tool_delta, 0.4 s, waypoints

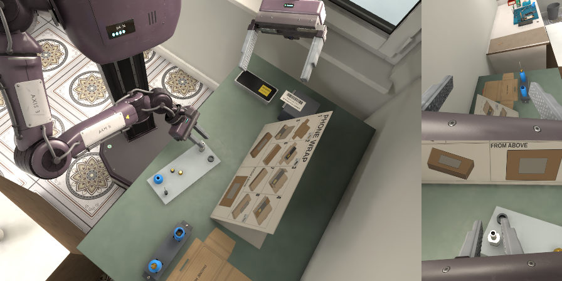R 67 885 393, 69 66 -31, -41 0 -91, 26. L 157 407 330, -28 42 -86, -79 41 45, 110. Base. Camera 974, 10 91 40, 99 -10 0

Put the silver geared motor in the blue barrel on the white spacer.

R479500517500500500510 L500500501500500500500 B500500500
